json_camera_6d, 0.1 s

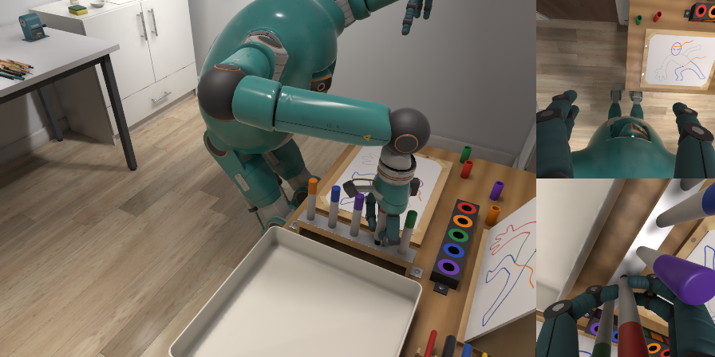R 214 105 783, 1 76 65, -7 -65 76, 7, tips 0 -15 129, 12 11 132, -12 7 131. L 357 -386 997, 1 80 60, -51 52 -68, 126, tips 0 75 145, 12 -74 147, -12 -74 147. Base. Camera 1424, -1 -80 -60
{"right": {"position": [0.214, 0.105, 0.783], "rotation": [-0.998, 0.050, -0.045, -0.067, -0.649, 0.758], "gripper": 0.007, "thumb": [0.000, -0.015, 0.129], "index": [0.012, 0.011, 0.132], "middle": [-0.012, 0.007, 0.131]}, "left": {"position": [0.357, -0.386, 0.997], "rotation": [0.860, 0.299, -0.414, -0.511, 0.523, -0.682], "gripper": 0.126, "thumb": [0.000, 0.075, 0.145], "index": [0.012, -0.074, 0.147], "middle": [-0.012, -0.074, 0.147]}, "base": [0.000, 0.000, 0.000]}

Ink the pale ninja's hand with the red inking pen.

{"right": {"position": [0.213, 0.076, 0.775], "rotation": [-0.998, 0.049, -0.045, -0.066, -0.648, 0.759], "gripper": 0.000, "thumb": [0.000, -0.003, 0.122], "index": [0.012, -0.002, 0.125], "middle": [-0.012, -0.002, 0.125]}, "left": {"position": [0.357, -0.386, 0.997], "rotation": [0.860, 0.299, -0.415, -0.511, 0.523, -0.683], "gripper": 0.126, "thumb": [0.000, 0.075, 0.145], "index": [0.012, -0.074, 0.147], "middle": [-0.012, -0.074, 0.147]}, "base": [0.000, 0.000, 0.000]}
